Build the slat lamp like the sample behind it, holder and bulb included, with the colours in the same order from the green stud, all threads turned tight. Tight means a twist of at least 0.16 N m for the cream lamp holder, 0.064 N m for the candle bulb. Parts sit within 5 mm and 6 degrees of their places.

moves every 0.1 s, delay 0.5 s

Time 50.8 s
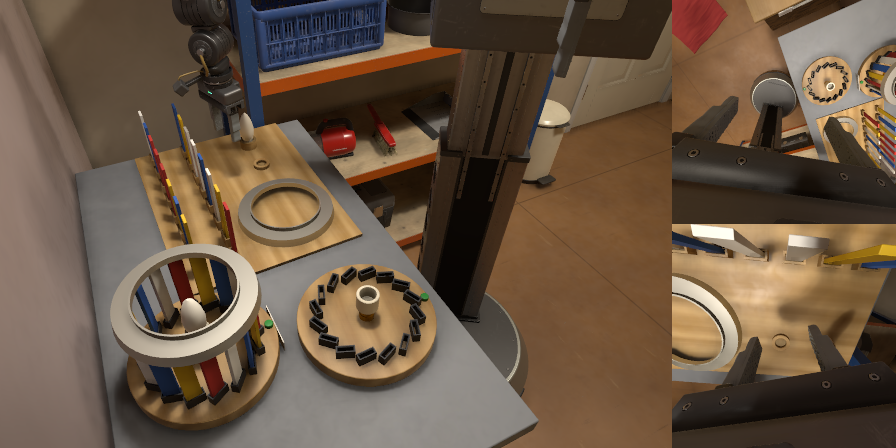C543 R438659503501600500426500567060e435526499 L574557365500600500401500514110e629464400

R503510505
R501504501
hold
hold
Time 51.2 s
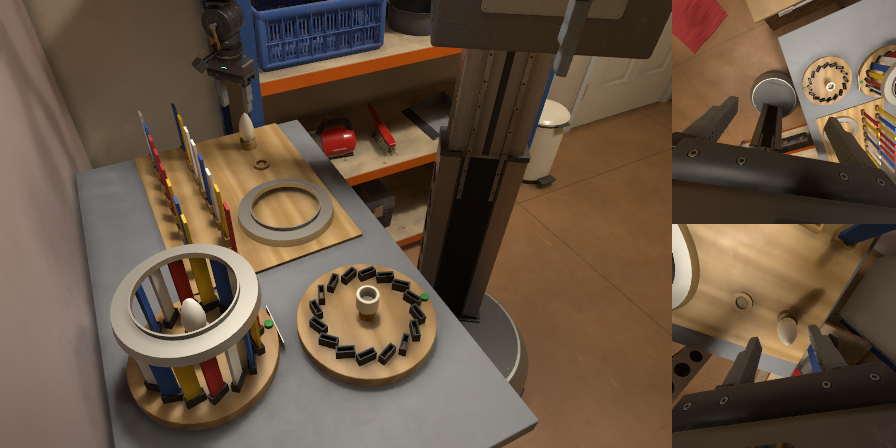C543 R442655526500600501411500545060e432535491 L575557365500600500401500514110e629464400

hold
hold
hold
R500501500
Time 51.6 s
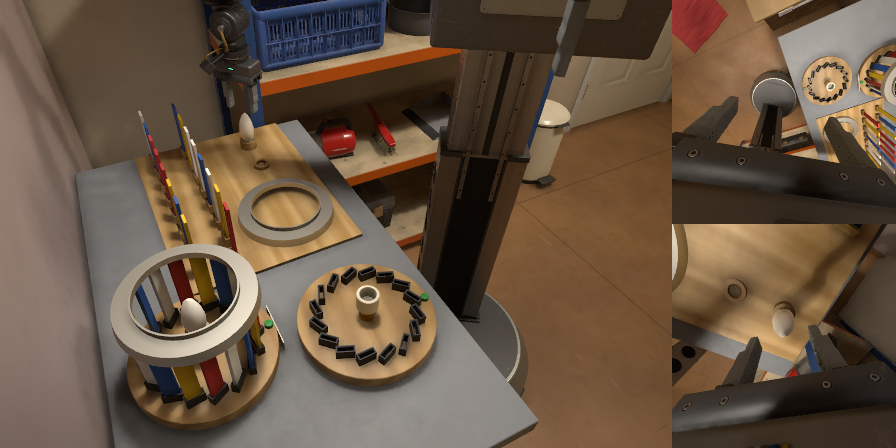C543 R443659530500600500410500543060e432544490 L574557365500600500401500514110e629464400

hold
hold
hold
R501508501
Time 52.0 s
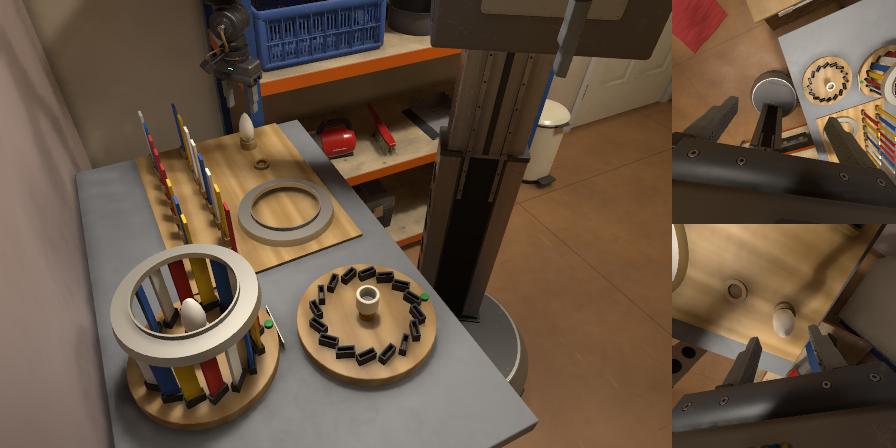C543 R443659529500600500410500544060e432543490 L574557365500600500401500514110e629464400

R502517501
R503525501
R501527501e503525501
R500527500e504522504
R500524501e504518504
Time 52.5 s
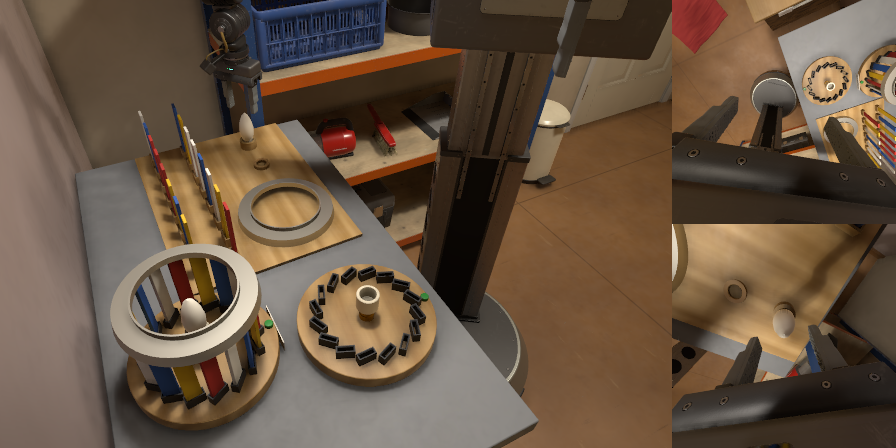C543 R443659529500600500410500544060e432544490 L574557365500600500401500514110e629464400

R501521499e504517504
R501517500e503511503
R500511500
R500507500
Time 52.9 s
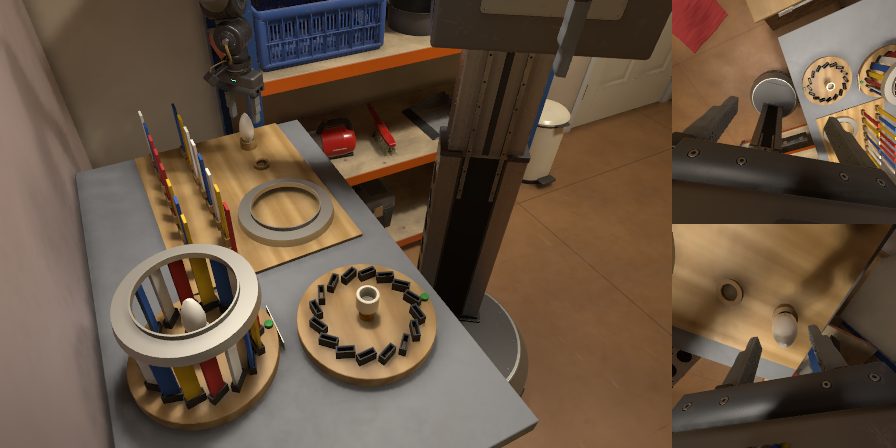C543 R444668529500600499410501543060e432554489 L574557365500600500401500514110e629464400

hold
R500501500
hold
R501500500500500500472
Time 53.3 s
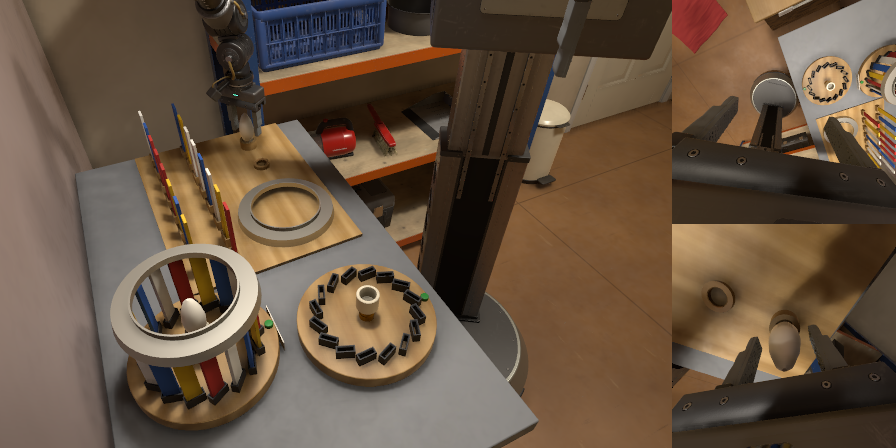C543 R444677530500600500410500544060e434560491 L574557365500600500401500514110e629464400

hold
hold
hold
hold
hold
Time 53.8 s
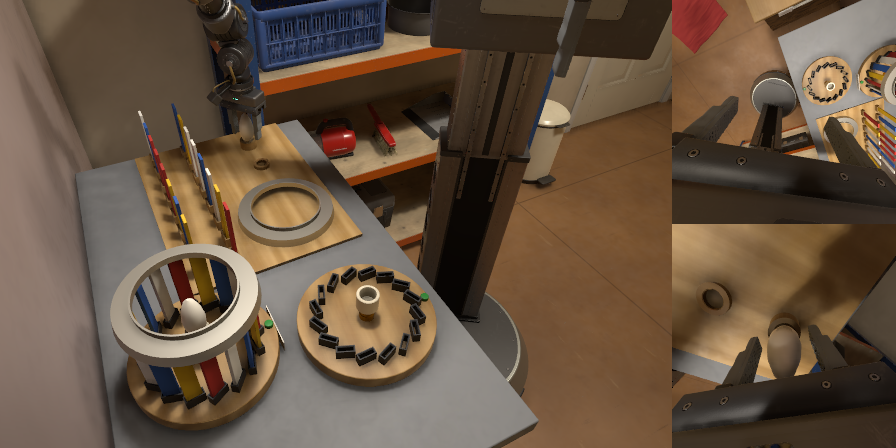C543 R444679530500600500410500544060e434562491 L574557365500600500401500514110e629464400

hold
hold
R500494500
R500488500
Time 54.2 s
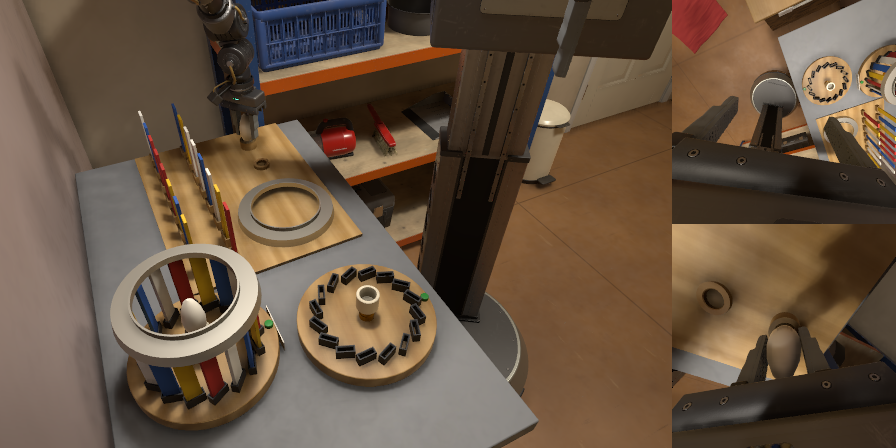C543 R444679530500600500410500544037e434562491 L574557365500600500401500514110e629464400

R500484501
R501485500
R501484496
R501484488500498500500
R502485474500493500500
R504488460500487500500
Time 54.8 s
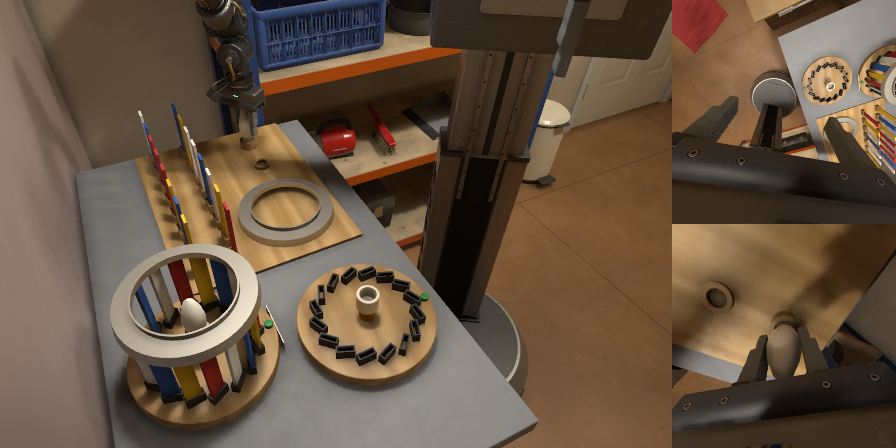C543 R444676530500600500410500544036e434560491 L574557365500600500401500514110e629464400

R506490447500481500500
R507491439500476500500
R510491435500471500500
R512491435500469500500
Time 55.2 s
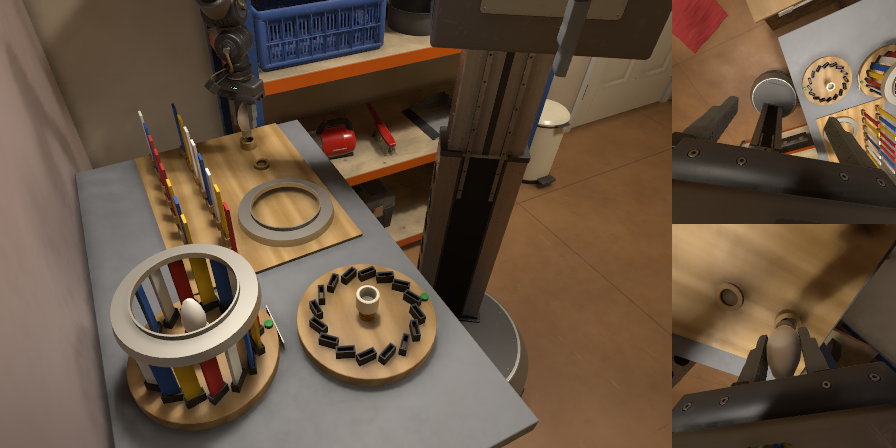C543 R444670527500600500409500542036e432553490 L574557365500600500401500514110e629464400

R514489436500467500500
R517487436500465499500
R520485438500463499500
R523484439500462500500
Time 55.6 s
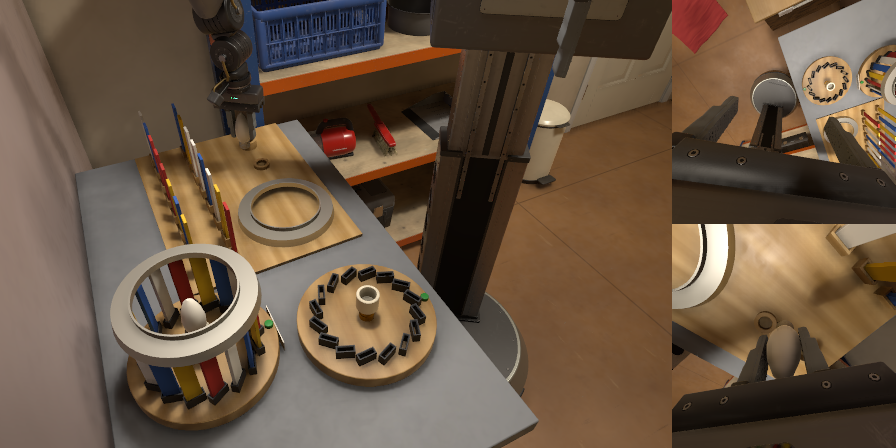C543 R447666505500600500401500514036e431539487 L574557365500600500401500514110e629464400

R525483441501462500500
R526483441501461500500
R527483442501460500500
R528483443500460500500
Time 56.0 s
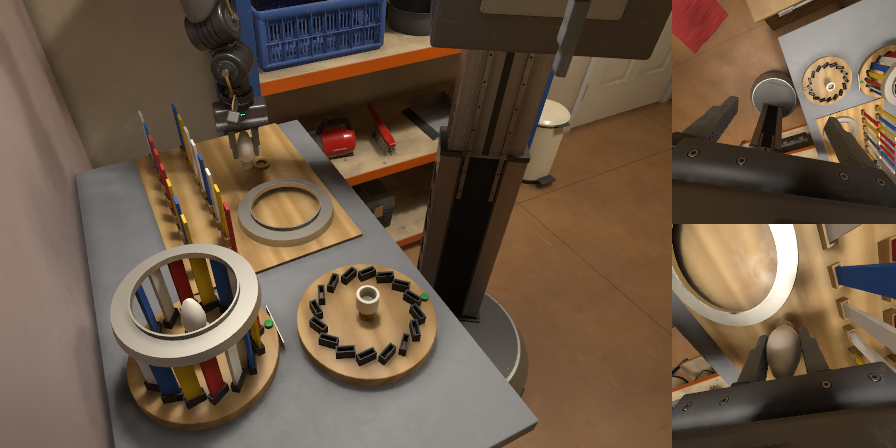C543 R453661479500600500406500467036e431532486 L574557365500600500401500514110e629464401

R531483445500460500500
R532484448501462500500
R527487458501469501500
R522490469501477501500e508529458
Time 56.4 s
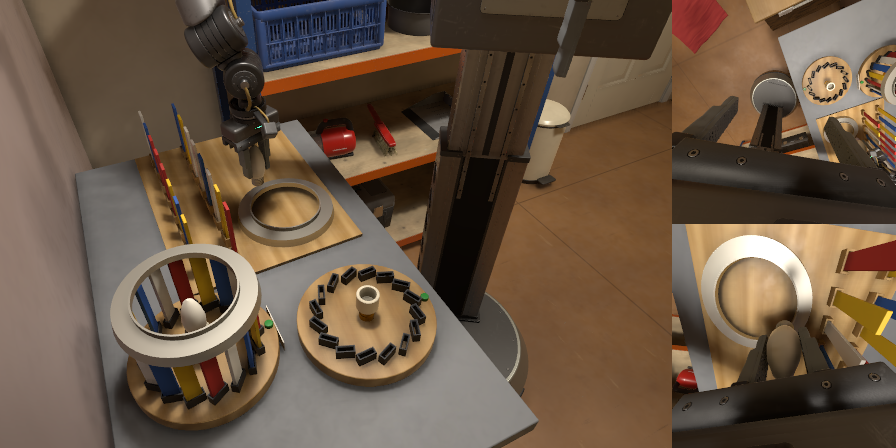C543 R463654454500600500437500422036e430536483 L574557365500600500401500514110e629464401

R520493476500482501500e506509458
R519493477500482500500e506497456
R524493472500479500500e509493447
R531492464500474500500e516492436
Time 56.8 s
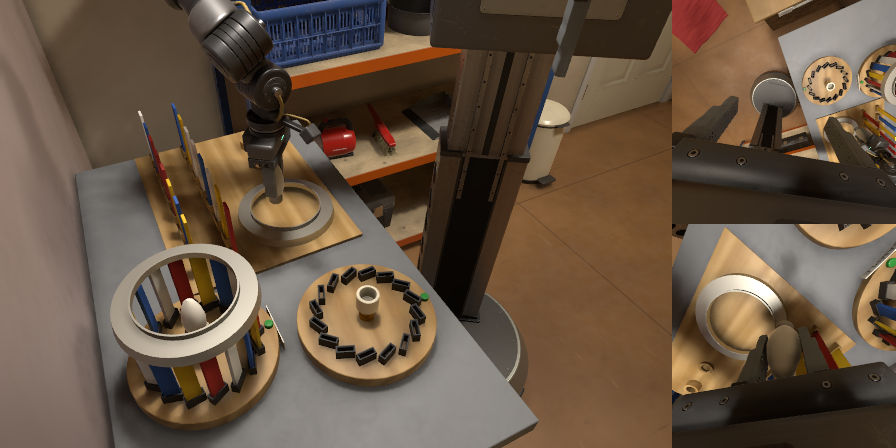C543 R475647432501600500487500401036e431556471 L574557365500600500401500514110e629464401

R538493457500471500500e524489427
R543496452501469500500e532485423
R546502451500470500500e540484425
R546509452500471500500e546480429
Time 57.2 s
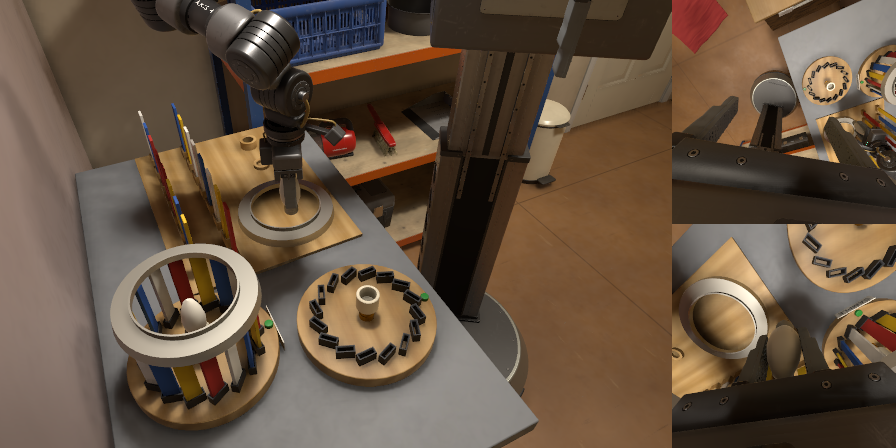C543 R483644421500600500514500401036e433563454 L574557365500600500401500514110e629464400

R541516457500476500500e545485442
R535522463499481500500
R526526474499488499500
R514526487
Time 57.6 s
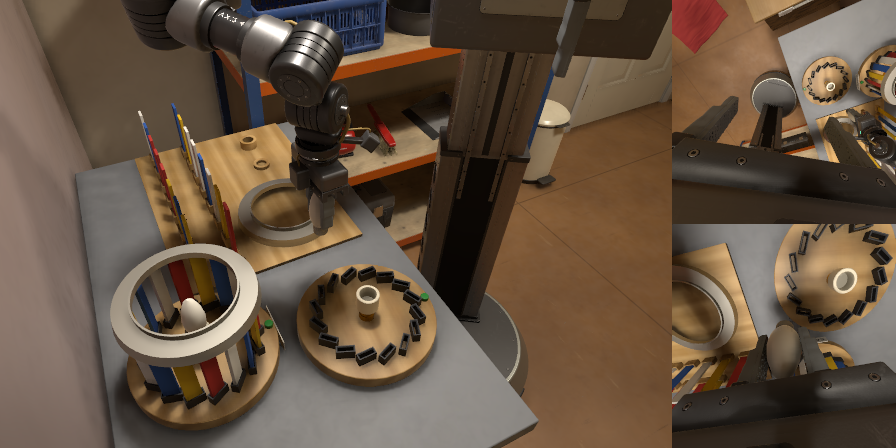C543 R498642404500600501553500415036e442558426 L574557365500600500401500514110e629464401

R505519495
R500510500
hold
hold
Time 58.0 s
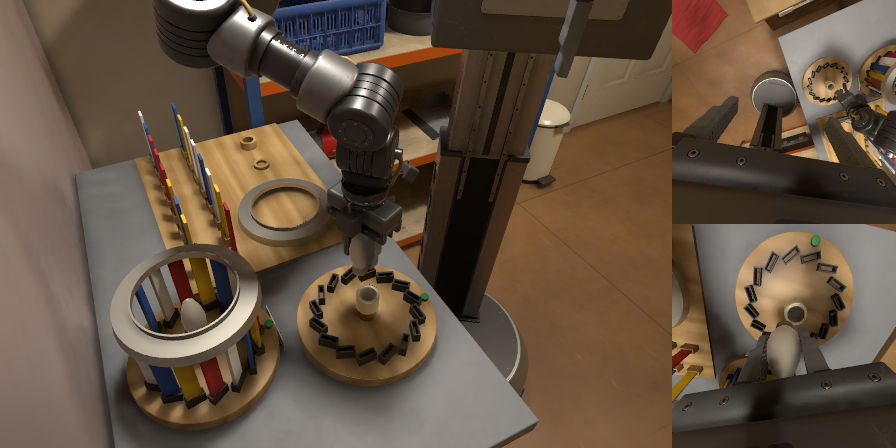C543 R514650387499600501577501436036e460554401 L575557365500600500401500514110e629464401

hold
hold
hold
R500500501
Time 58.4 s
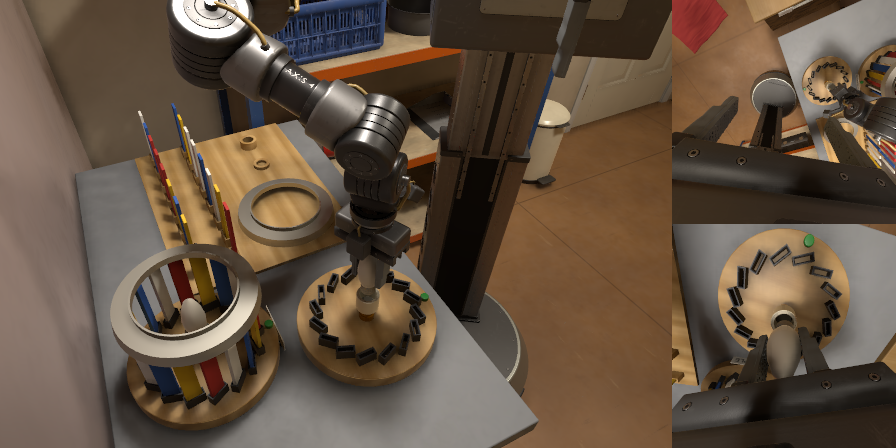C543 R516656385500600500578500438036e464560399 L574557365500600500401500514110e629464400

R501501502
R502503502
R502505501
R500505500
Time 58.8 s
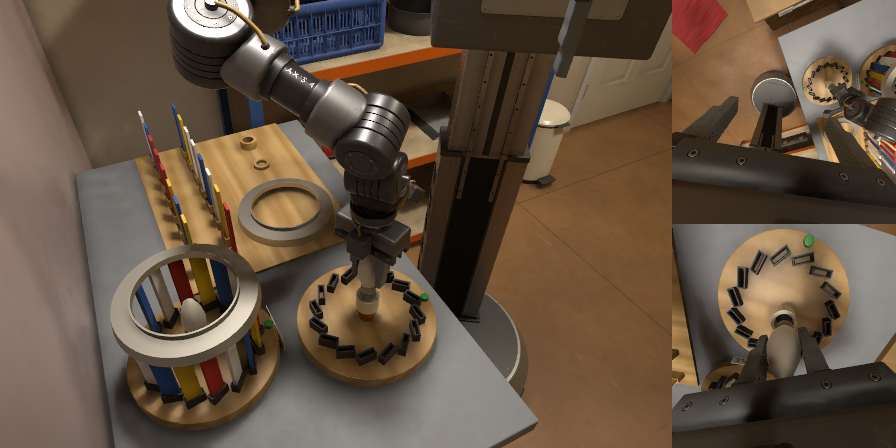C543 R517656385500600500578500438036e464560399 L575557365500600500401500514110e629464400

R500505500
R499505500
R500506500
R500505500
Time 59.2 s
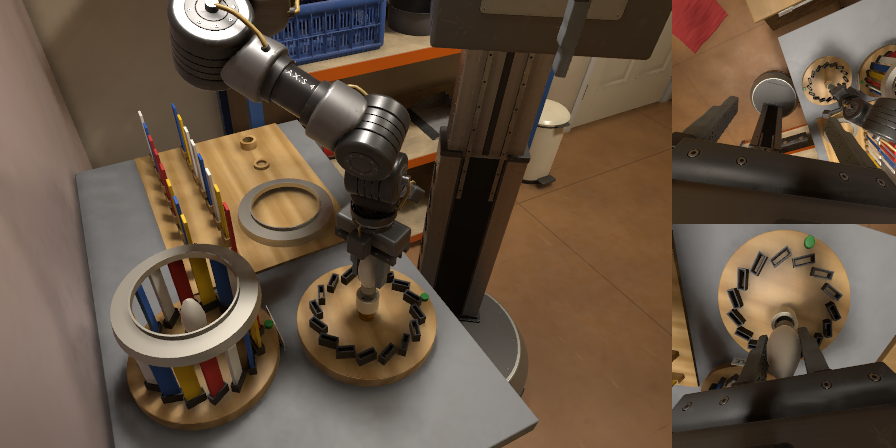C543 R517657385500600500578500437036e464560399 L574557365500600500401500514110e629464400

R501505500
R500505500
R500506500
R500505500
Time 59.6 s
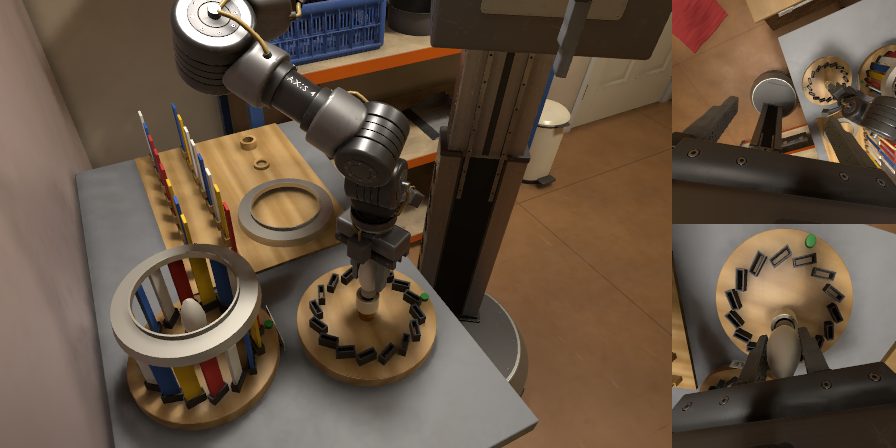C543 R517659385500600500578500437036e465562399 L574557365500600500401500514110e629464400

hold
hold
R500500501500509500500
R500500501500529500500
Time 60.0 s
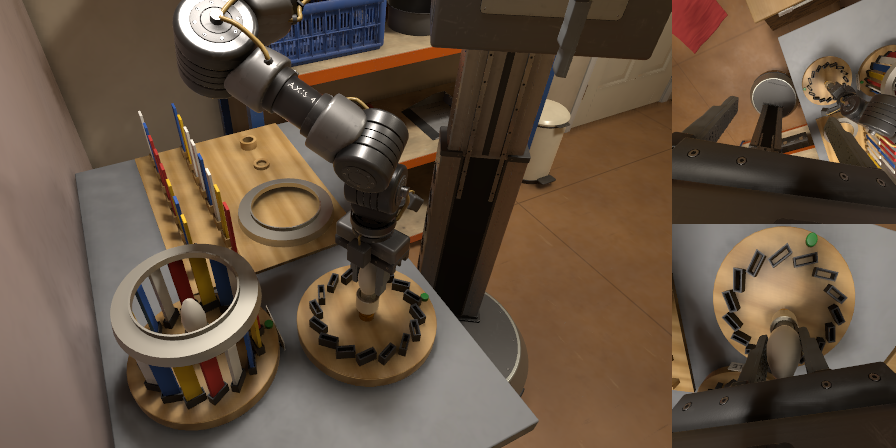C543 R517662385500600500578500438036e465563400 L575557365500600500401500514110e629464400

R500501501500546500500
R500501501500553500500
R500501501500553500500
R500500501500553500500
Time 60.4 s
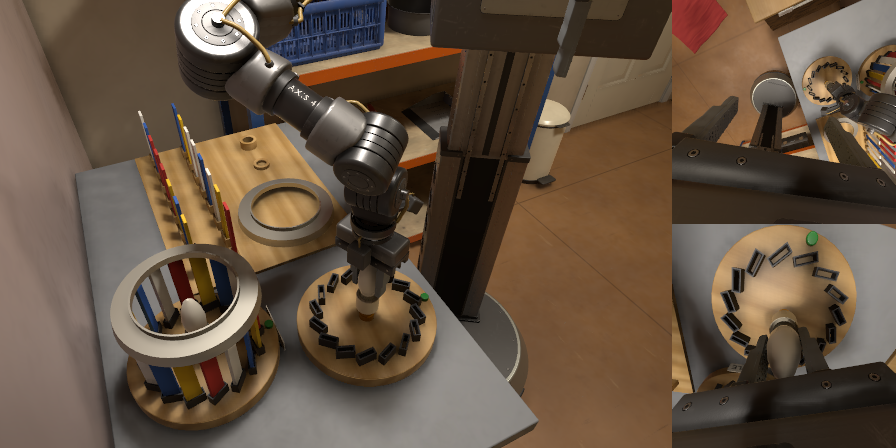C543 R517662385500600500578500437036e465564400 L575557365500600500401500514110e629464400

R500500501500553500500
R500501501500543500500
R500501501500529500500
R500501501500520500500
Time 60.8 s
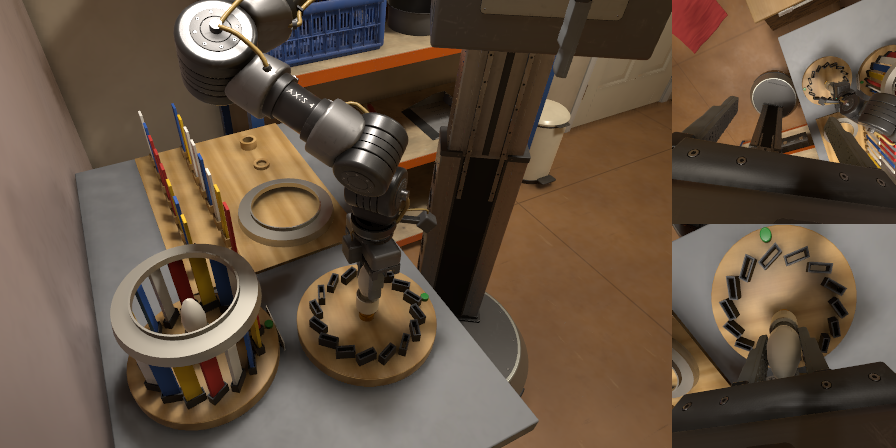C543 R517662385500600500526500404036e465566401 L575557365500600500401500514110e629464400

R500502501500518500500
R500501501500518500500
R500501501500518500500
R500501501500522500500
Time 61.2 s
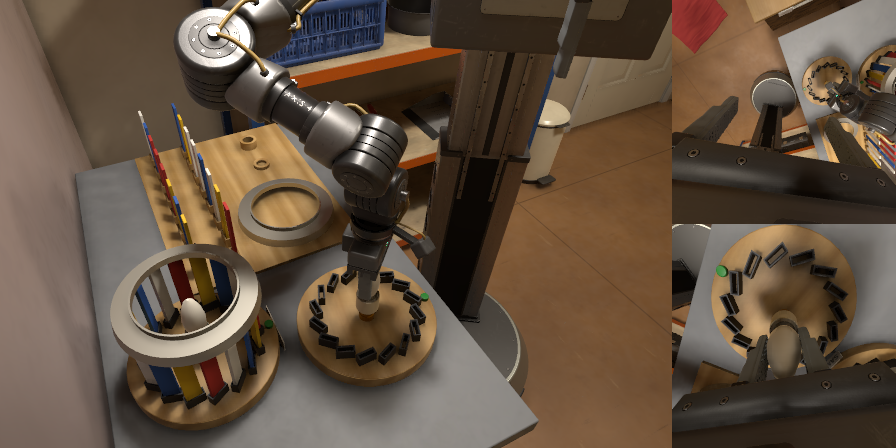C543 R517663385500600500462500407036e464569403 L574557365500600500401500514110e629464400

R500501501500534500500
R500501501500546500500
R500502501500552500500
R500501501500553500500
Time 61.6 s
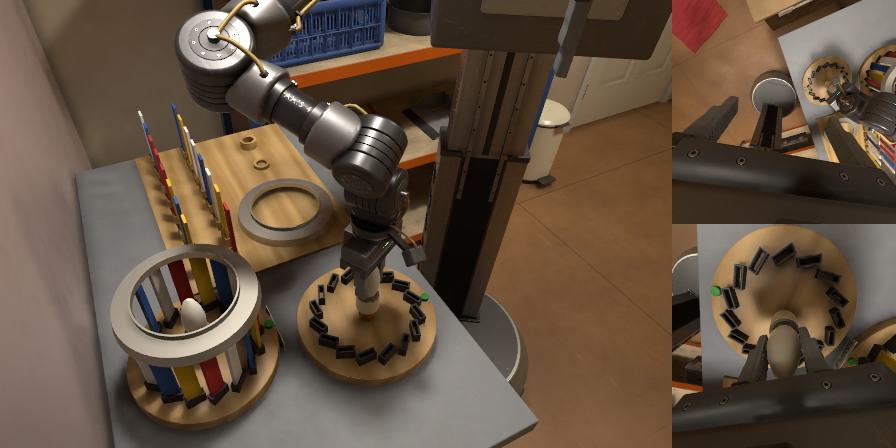C543 R517663385500600500439500420036e464570403 L575557365500600500401500514110e629464400

R500501501500542500500
R500501501500529500500
R500501501500520500500
R500501501500518500500
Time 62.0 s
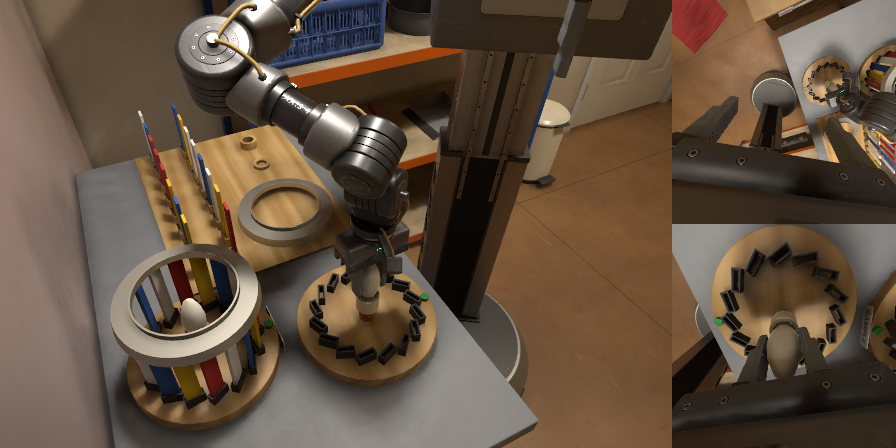C543 R517663385500600500408500461036e464572404 L574557365500600500401500514110e629464400

R500501501500518500500
R500501501500518500500
R500501501500522500500
R500501501500534500500
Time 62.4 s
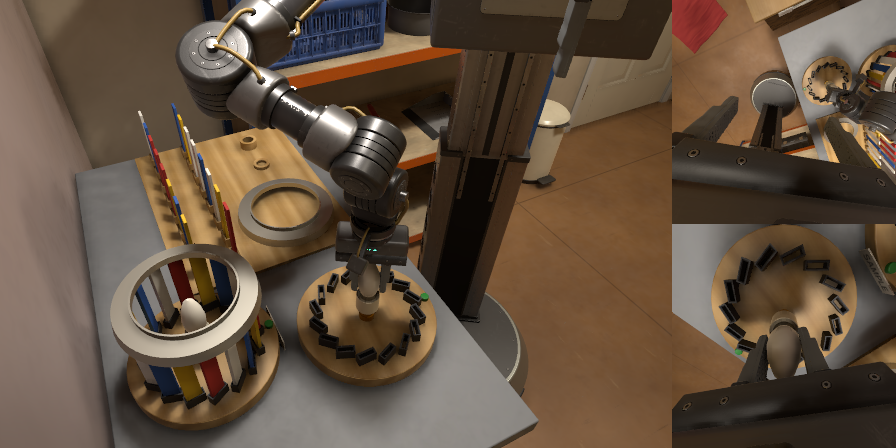C543 R517663385500600500401500513036e464574405 L574557365500600500401500514110e629464400

R500501501500546500500
R500501501500552500500
R500501501500553500500
R500500501500553500500
